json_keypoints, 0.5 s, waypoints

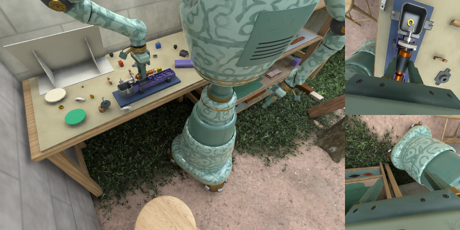R -23 -343 643, 11 44 -89, -53 78 32, 110. L 207 333 877, -1 3 -100, 97 22 0, 31. Base. Camera -512 427 1408, 60 -21 -77, -34 -94 -1
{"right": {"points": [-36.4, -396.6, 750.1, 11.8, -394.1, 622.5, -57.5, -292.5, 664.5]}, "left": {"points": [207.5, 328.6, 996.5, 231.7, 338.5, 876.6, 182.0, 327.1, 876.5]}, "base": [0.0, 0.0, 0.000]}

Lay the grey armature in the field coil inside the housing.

{"right": {"points": [-36.3, -396.6, 750.0, 11.8, -394.1, 622.4, -57.5, -292.4, 664.4]}, "left": {"points": [207.2, 328.7, 974.5, 227.6, 337.7, 854.7, 185.7, 328.0, 854.5]}}
